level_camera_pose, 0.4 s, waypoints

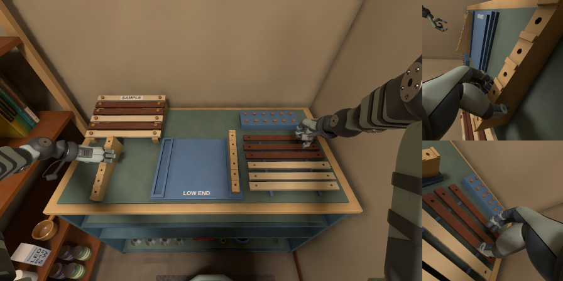R 312 488 426, 0 100 1, -1 -1 100, 32, tips 13 17 105, 20 62 105, 5 62 105, -8 34 56. L -409 600 423, -1 88 47, -100 -1 -1, 41, tips 13 -13 104, 17 -66 106, 3 -66 105, -10 -66 102. Base. Head 0 49. Camera 671, 0 75 66, 100 0 0
R578622357500600501499499600032t500500500i500500500m500500500r500500500 L398650356499588547400499499041t500500500i500500500m500500500r500500500 B500500500 E500500

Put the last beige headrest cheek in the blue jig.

R578622357500600500500500600033i500500499r500500499 L398652356500588548400500500041i500501500m500499500 E500499
